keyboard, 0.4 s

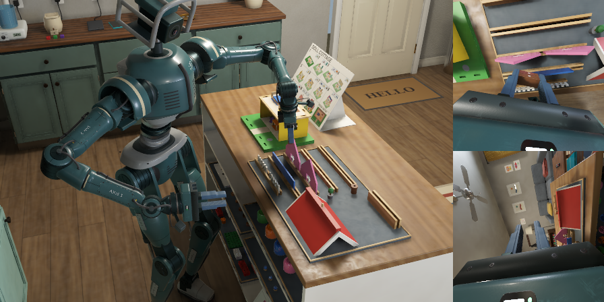R -36 938 1204, 99 1 15, -1 100 0, 24. L 230 1046 1731, 10 99 0, -6 1 -100, 39. Base. Camera 1213, -1 54 84, 100 2 0

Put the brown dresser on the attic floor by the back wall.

L> d6 r16 w33 i1 e16 j1 x38
